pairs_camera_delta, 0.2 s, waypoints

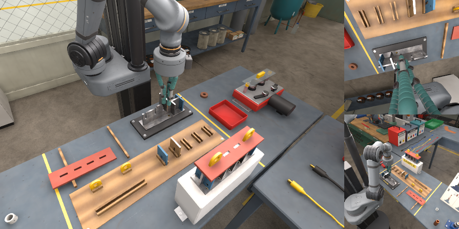R -19 -52 733, -6 70 71, -37 64 -67, 8. Base. Camera 595, 6 -70 -71

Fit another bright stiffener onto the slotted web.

position x=+0 y=+4 z=+4 grip=-8 | base forward=+0 left=+0 turn_left=+0.0
